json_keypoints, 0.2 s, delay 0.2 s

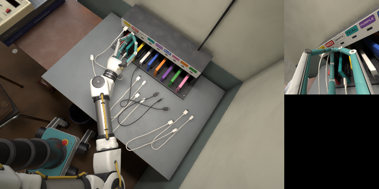R 660 -302 148, 100 -7 2, -1 -44 -90, 3, tips 0 -8 199, 5 3 198, -8 7 199. Base. Camera 180 -464 841, 32 3 -95, 33 -94 8
{"arm": {"points": [540.2, -293.6, 144.8, 659.9, -296.9, 158.0, 659.8, -306.9, 137.4], "thumb": [0.0, -7.5, 198.7], "index": [4.7, 2.8, 198.2], "middle": [-8.2, 6.5, 198.9]}, "base": [0.0, 0.0, 0.000]}

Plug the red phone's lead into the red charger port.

{"arm": {"points": [541.7, -298.5, 144.3, 661.5, -297.9, 159.2, 661.6, -309.6, 134.9], "thumb": [0.0, 6.7, 193.6], "index": [-11.4, -6.2, 190.5], "middle": [9.8, -5.4, 190.8]}}
